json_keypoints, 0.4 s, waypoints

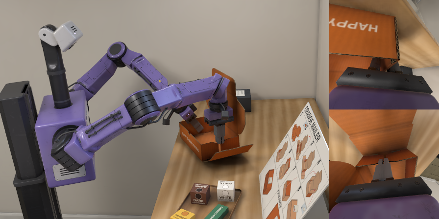R 595 -149 68, -1 0 -100, -99 -13 1, 3. L 567 68 34, 54 13 -83, -13 99 7, 21. Base. Camera 205 -1480 742, 14 92 -36, 98 -18 -10
{"right": {"points": [595.7, -148.6, 188.1, 605.9, -147.1, 68.1, 583.4, -150.1, 68.2]}, "left": {"points": [502.3, 52.9, 134.3, 564.2, 88.2, 35.7, 569.4, 47.7, 33.0]}, "base": [0.0, 0.0, 0.000]}

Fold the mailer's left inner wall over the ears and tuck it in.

{"right": {"points": [598.9, -150.0, 170.7, 608.9, -148.2, 50.3, 581.6, -151.9, 51.2]}, "left": {"points": [505.4, 57.0, 134.0, 567.6, 86.5, 34.6, 571.4, 58.0, 32.7]}, "base": [0.0, 0.0, -0.001]}
